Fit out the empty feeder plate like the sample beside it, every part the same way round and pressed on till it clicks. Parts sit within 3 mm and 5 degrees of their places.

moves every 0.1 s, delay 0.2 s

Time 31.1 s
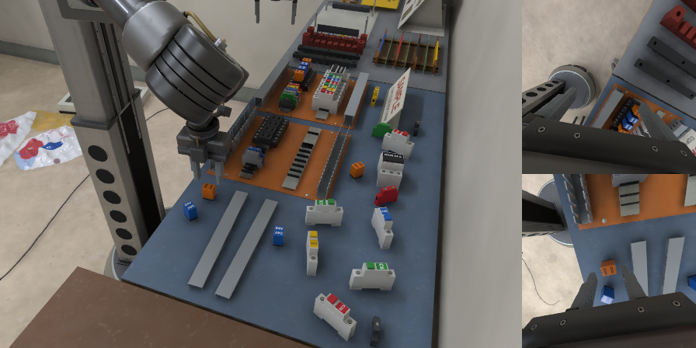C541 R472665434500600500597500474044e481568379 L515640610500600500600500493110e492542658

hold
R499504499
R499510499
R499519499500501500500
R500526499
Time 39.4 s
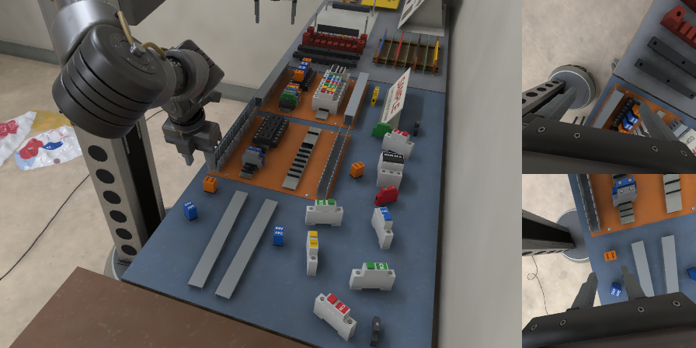C541 R469653435505599516594501466043e465561366 L515640610500600500600500493110e492541658

R498498497495500501500
R498499498
R500500499499500501500
hold
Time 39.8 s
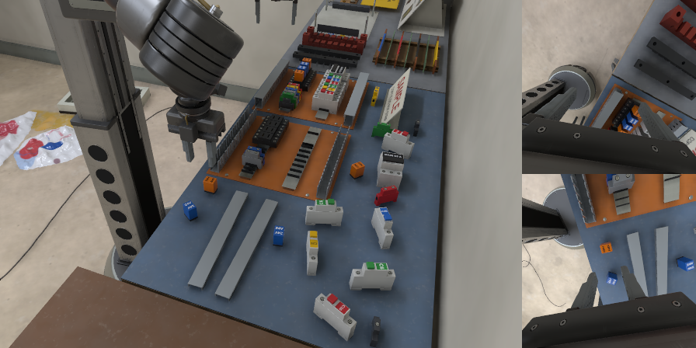C541 R470650433501600501594499466043e482558377 L515640610500600500600500493110e492541658

hold
hold
R500500502
R501501505
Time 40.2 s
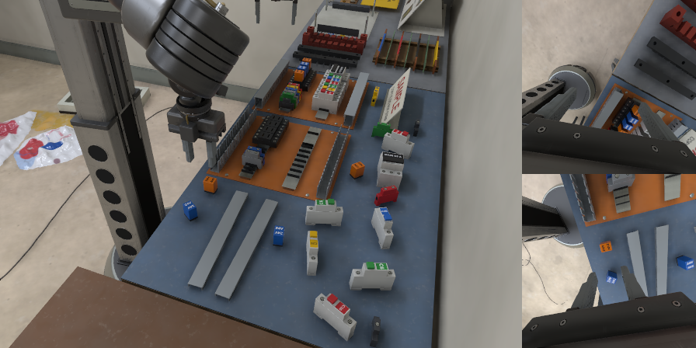C541 R470650433500600500594500466043e483558378 L515641610500600500600500493110e492541658

R503507509
R504515511
R504528511
R503536510
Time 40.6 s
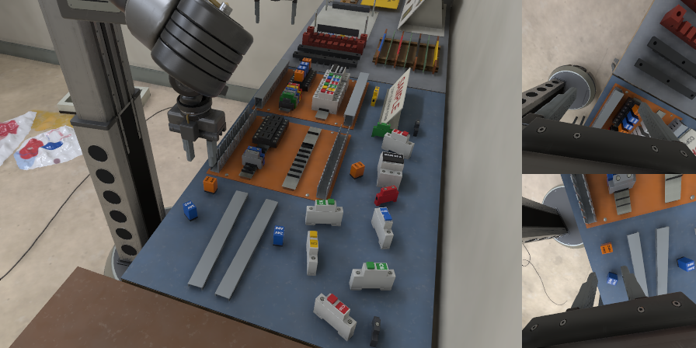C541 R470651434501600500594500466043e485559380 L515640610500600500600500493110e492541658

R502532508
R502520506
R502509504
R501504503
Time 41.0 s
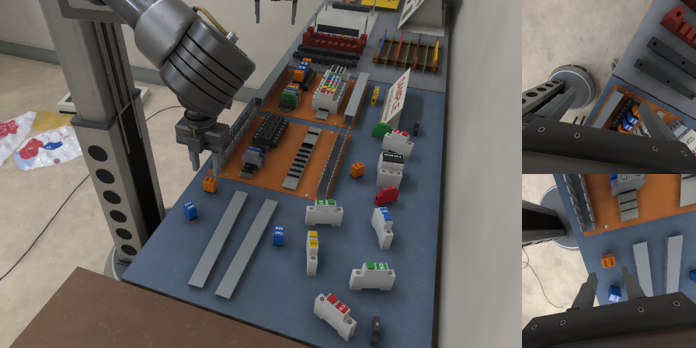C541 R471663439500600500594500466043e485569383 L515640610500600500600500493110e492541658

hold
hold
hold
hold
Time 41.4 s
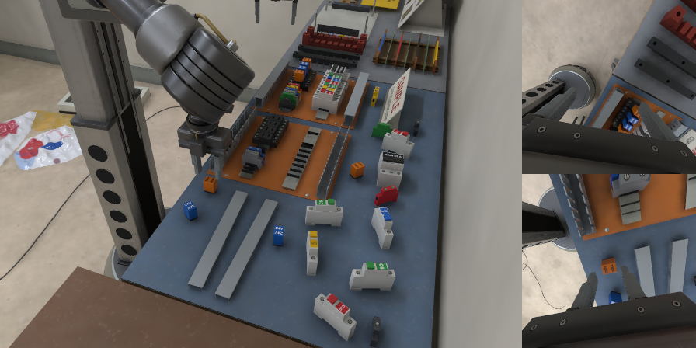C541 R472666440500600500594500466043e484571384 L515640610500600500600500493110e492541658

hold
R500504500
R500510500
R500520500e496511503
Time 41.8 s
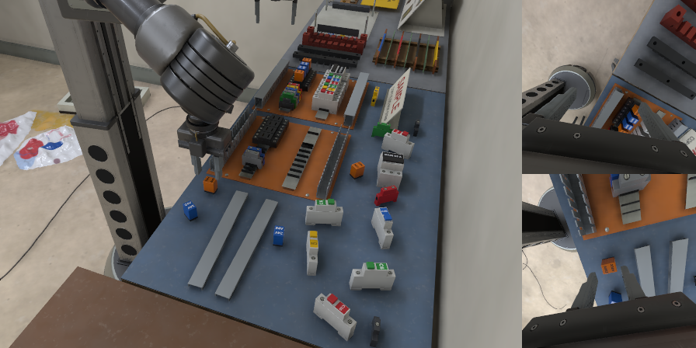C541 R472666440500600500594500466043e484571384 L515640610500600500600500493110e492541658

R500526500500499500500e494515502
R500524500e493515502
R500515500500500500472e493511500
R500507500
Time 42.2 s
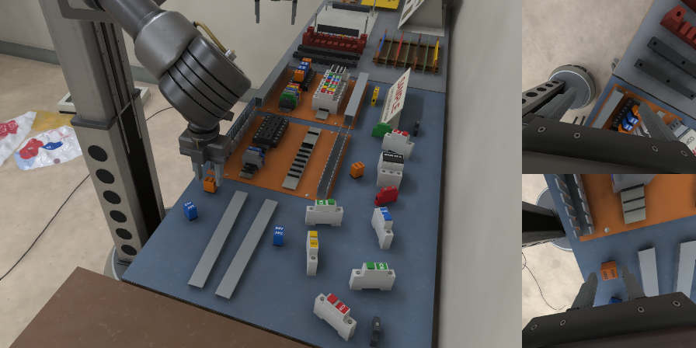C541 R472672440500600500594500467043e483575385 L515640610500600500600500493110e492542658

R500502501500500500500
hold
hold
hold
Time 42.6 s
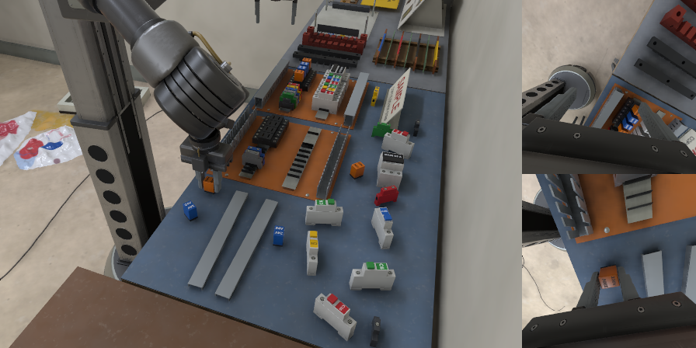C541 R472677440500600500594500467028e481578385 L515640610500600500600500493110e492541658

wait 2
R500497500
R502485503
R506471507
R513463517
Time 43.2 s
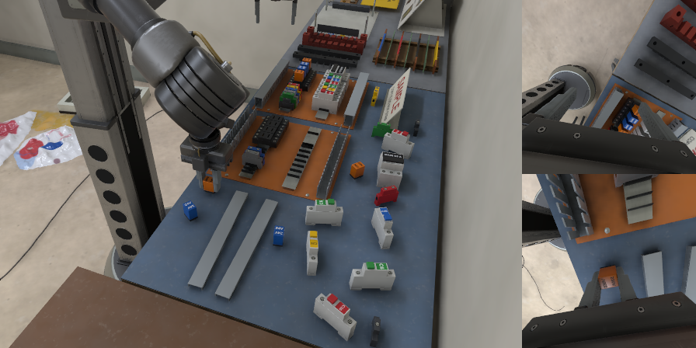C541 R472676440500600500594500467027e481578385 L515640610500600500600500493110e492541658

R519464527
R528476540
R536488550e540489555
R543498560e537494562
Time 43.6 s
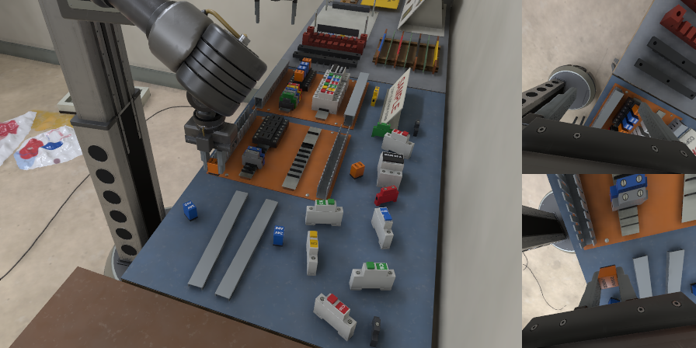C541 R476664446500600500594500467027e491571391 L515640610500600500600500493110e492541658

R545500564500501500500e531495564
R543500562e524496559
R538500555
R531505544
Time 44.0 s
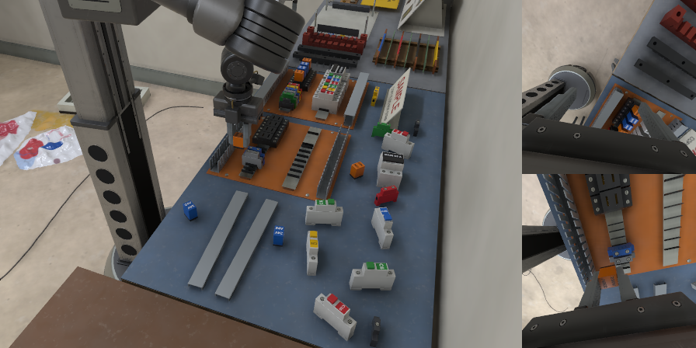C541 R490661465500600499594500467027e505567415 L515640610500600500600500493110e492541658

R523510532
R514512519
R508511509
R503508503
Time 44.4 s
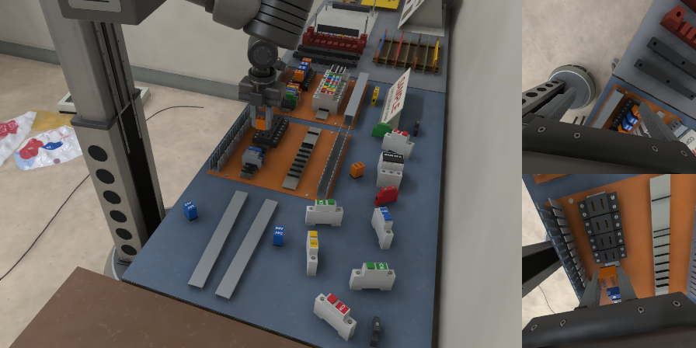C541 R504663487499600499594500466027e510568432 L515640610500600500600500493110e492542658

R500505501
hold
R500501500
hold
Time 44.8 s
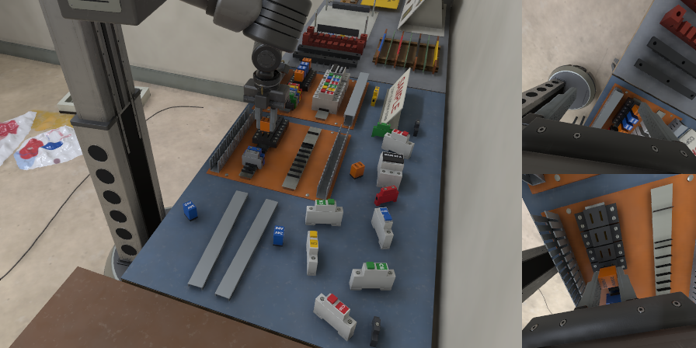C541 R506667489500600500594500466027e509570435 L515640610500600500600500493110e492542658

hold
hold
R500502498498500501500
R500505497495500502500
R499505498
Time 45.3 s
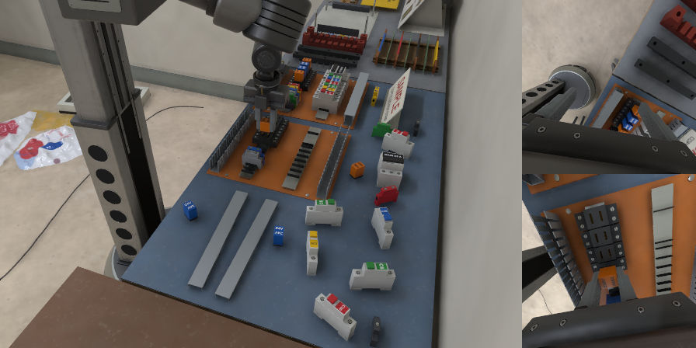C541 R506667489500600500594500466027e509571435 L515640610500600500600500493110e492542658

R500503500
R502502504
R503502507
R502502505503500499500
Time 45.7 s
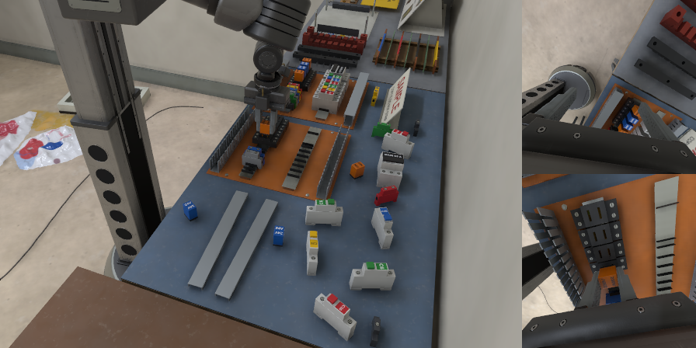C541 R506668489498600495594500466027e509571438 L515640610500600500600500493110e492542658

R501504503506500497500
R500508501506500497500
R500512499
R500515499
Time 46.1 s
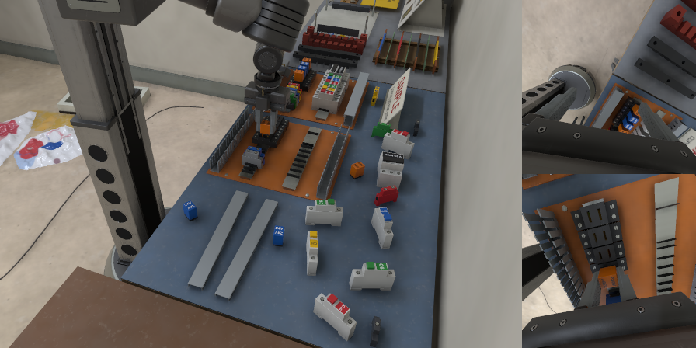C541 R506669489499600497594500466027e509572438 L515640610500600500600500492110e492541658

R500516499
R500514499
R500512499
R500505499
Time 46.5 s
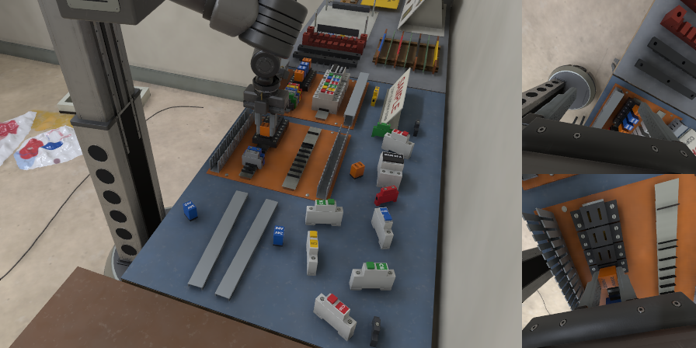C541 R506670489500600500594500466027e508573435 L515640610500600500600500493110e492541658

R500499499e502495500
R500497499e502495500
hold
hold
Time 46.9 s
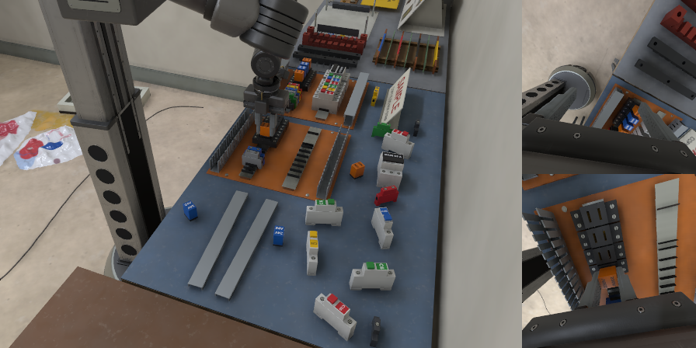C541 R506670489500600500594500466027e509573435 L515641610500600500600500493110e492542658

hold
hold
R500500500
hold
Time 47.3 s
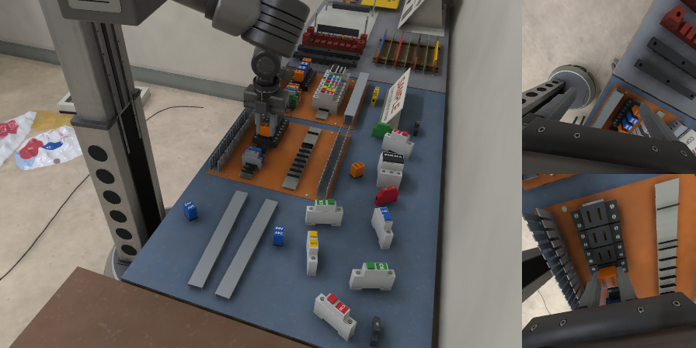C541 R506670489500600500594500466027e509573435 L515640610500600500600500493110e492542658

hold
hold
R499500499500500500512
hold
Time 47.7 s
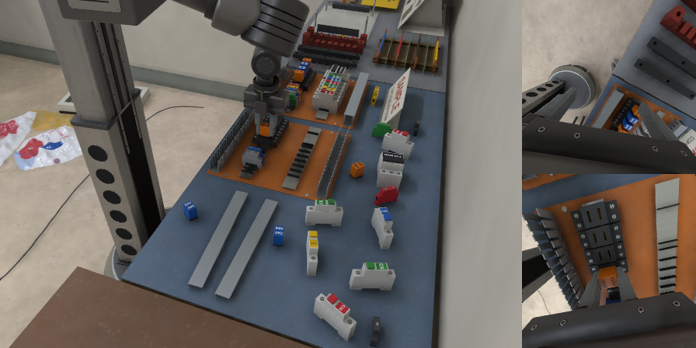C541 R506670489500600500594500466027e509573435 L515640610500600500600500493110e492542658

hold
R500500500
R500499500
R500497500
R500490500
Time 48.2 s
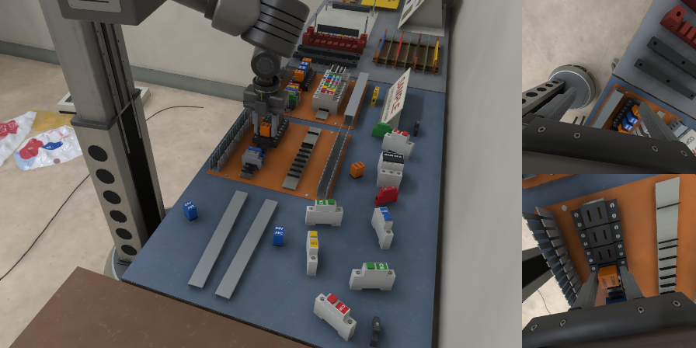C541 R506670489500600500594500466039e509573435 L515640610500600500600500493110e492542658

R500478500
R499470498500500500505
R497471495500501500500
R493481488500503500500e503483489
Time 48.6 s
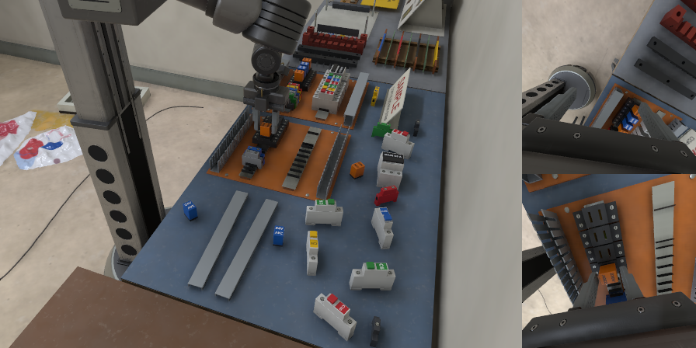C541 R506666489500600500594500466039e509570435 L515640610500600500600500493110e492542658

R486490479500505500500e502482483
R479497466500508500500e498486472
R471500453500511501500
R464501442500513501500
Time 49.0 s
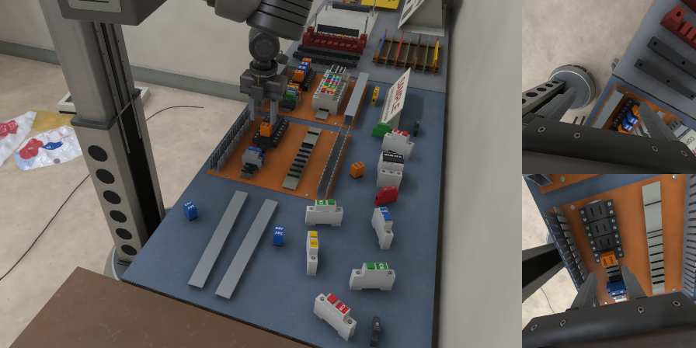C541 R504658485500600500593500463044e511563430 L515640610500600500600500493110e492542658

R458501433500515500500
R454503430500516500500
R453506428500517500500
R455509430500516500500
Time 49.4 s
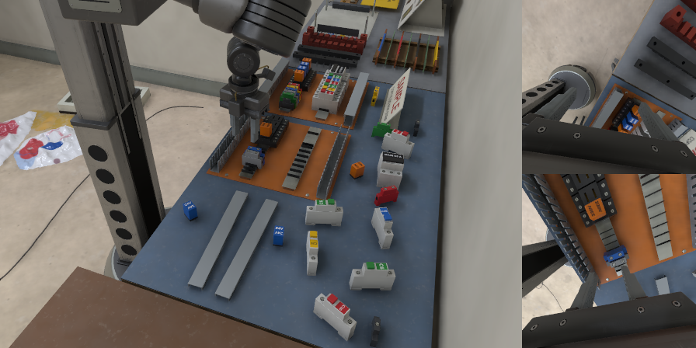C541 R493658467500600500587500450044e505563410 L515640610500600500600500493110e492542658

R457512433500516500500
R462513440500514501500
R469513451500511501500
R477511463499508500500
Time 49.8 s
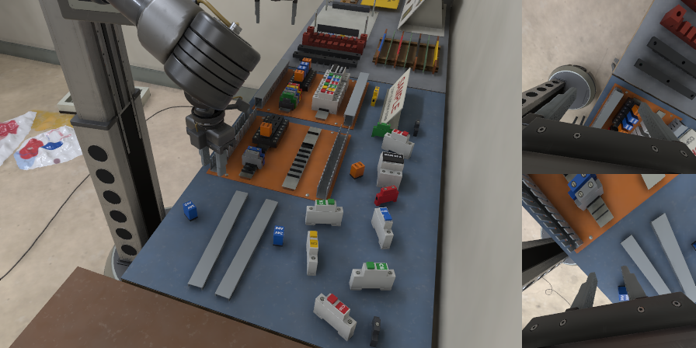C541 R473661436500600500571500430044e483566380 L515640610500600500600500493110e492542658

R485507477499506500500
R492503488
R497501494
R499501497
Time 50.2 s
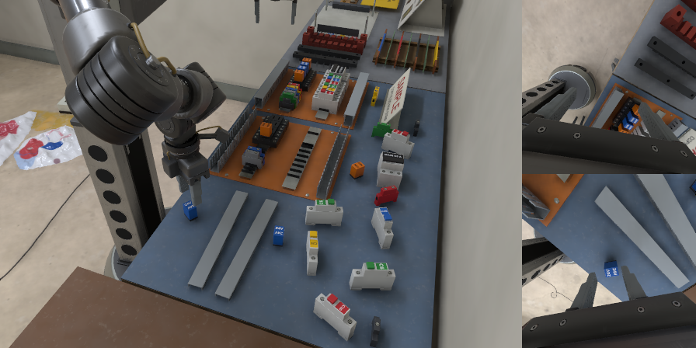C541 R463665420500600500562500421044e460566364 L515640610500600500600500493110e492542658

hold
hold
R500500500500501500500
hold
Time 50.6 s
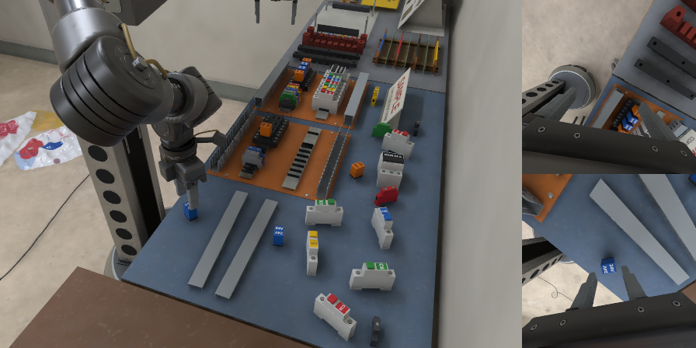C541 R463666418500600500561500421044e458566363 L515640610500600500600500493110e492542658

hold
R500504500
R500510500500501500500
R501519501500502500500
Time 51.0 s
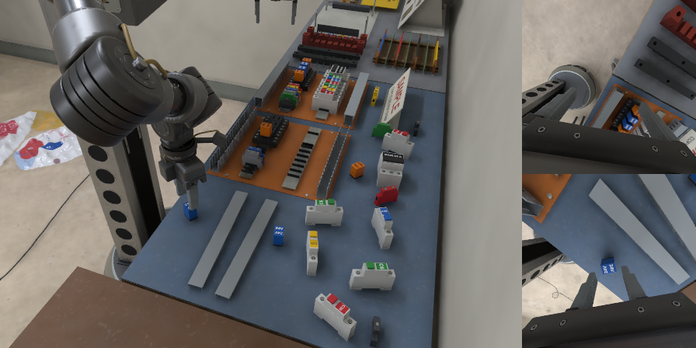C541 R463666418500600500561500420044e458566363 L515640610500600500600500493110e492542658

R501526501500502499500
R501524501e499513504
R500515500500500500471e499507501
R500506500500500500500e500503501
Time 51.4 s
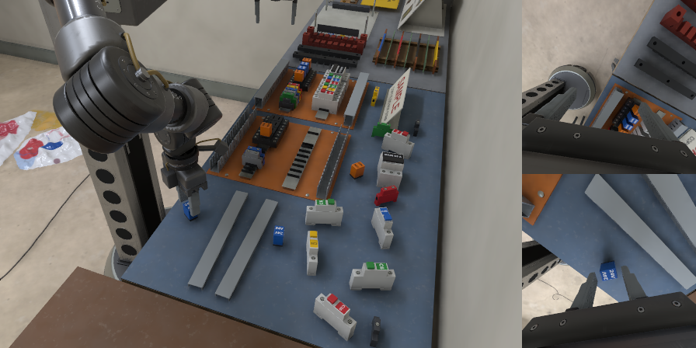C541 R463672418500600500559500419044e457570364 L515640610500600500600500493110e492542658

Re498501499
hold
hold
hold
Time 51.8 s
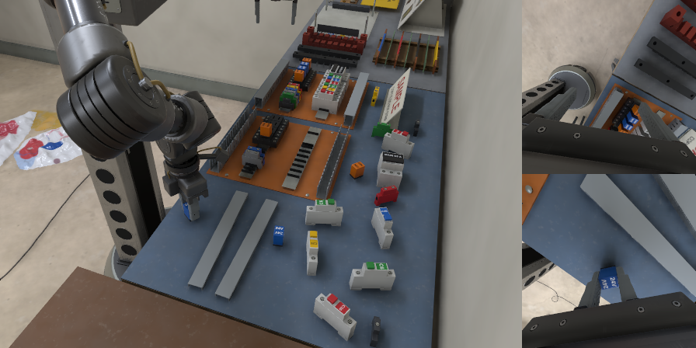C541 R463676418500600500559500419028e457572365 L515640610500600500600500493110e492542658

R500499500
R500494500
R501484501
R504466507501499500500
R509451516501497500500e531473507
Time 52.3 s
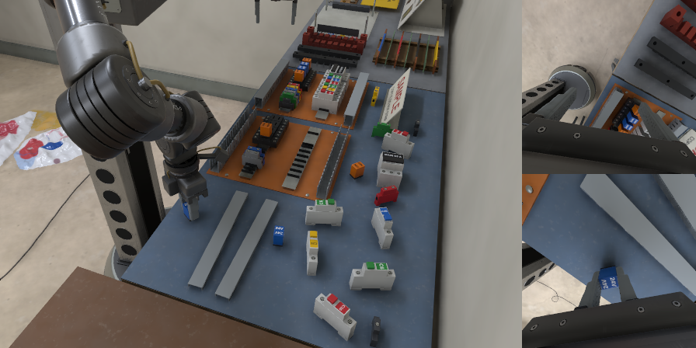C541 R463676418500600500559500419027e457572365 L515640610500600500600500493110e492542658

R516450527500494500500
R523460538499492501500
R531477551499490501500
R537491562499488501500
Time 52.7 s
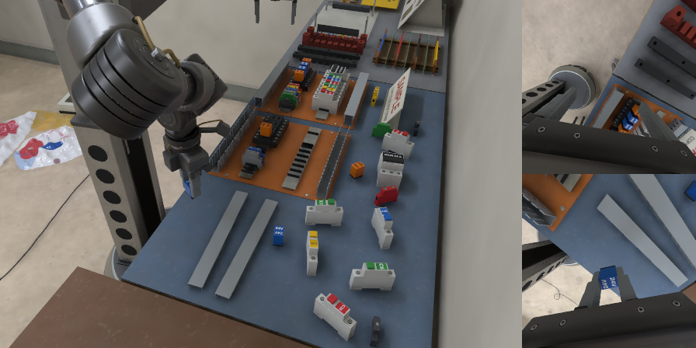C541 R466660424501600501562500421027e467563367 L515640610500600500600500493110e492542658

R540499569500486500500
R542500573500485500500e556499580
R543499574500485499500e545496578
R543499575500485499500e535496575
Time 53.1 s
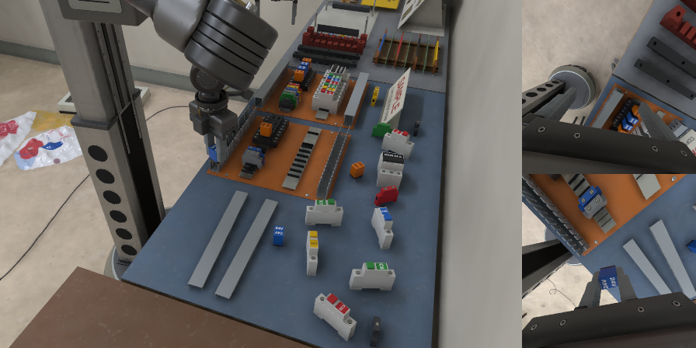C541 R479654446500600500573500432027e495562393 L515640610500600500600500493110e492542658

R542500574501485500500e525497570
R542500572501485500500
R538503564501487500500
R533509556501489499500
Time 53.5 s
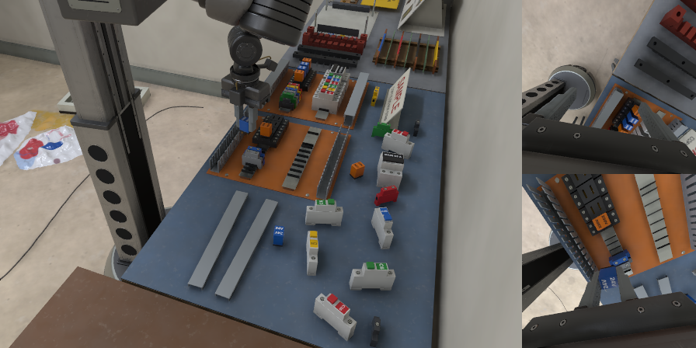C541 R494654472500600499584500446027e510560423 L515640610500600500600500493110e492542658

R524522542500491499500
R518530530500493499500
R511527516
R506518507
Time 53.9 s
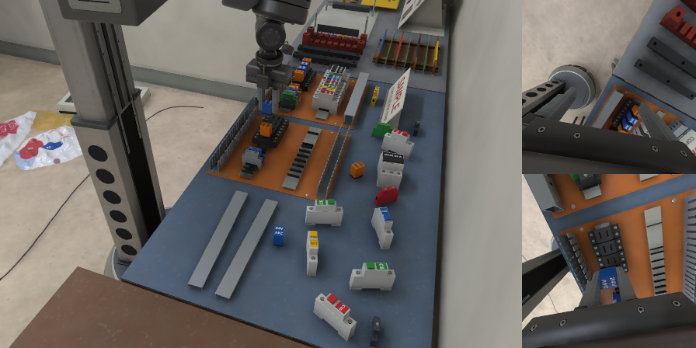C541 R508656497499600500592501461027e512562445 L515640610500600500600500493110e492542658

R502509501
R500505499
hold
hold
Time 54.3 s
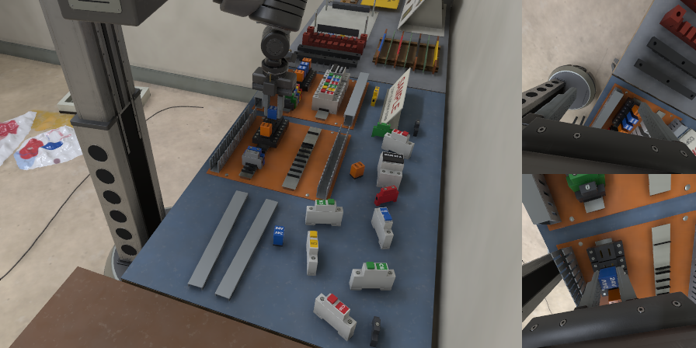C541 R512666504500600500594500466027e511568451 L515640610500600500600500493110e492542658

hold
R500504500497499501500
R500507500495499502500e499500516
R500507500e499500515
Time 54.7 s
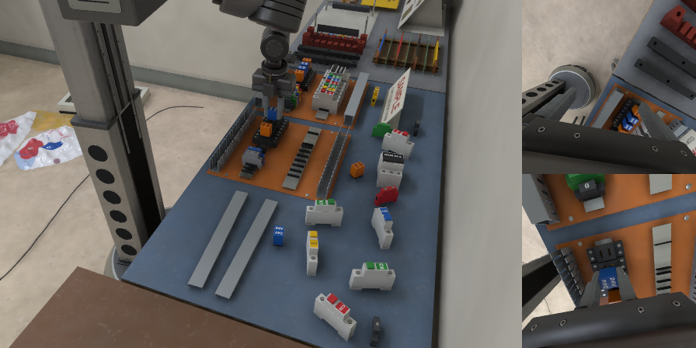C541 R512666504500600500594500466027e511568450 L515640610500600500600500493110e492542658

R500503501
R501502504
R503502507
R502503506503500499500
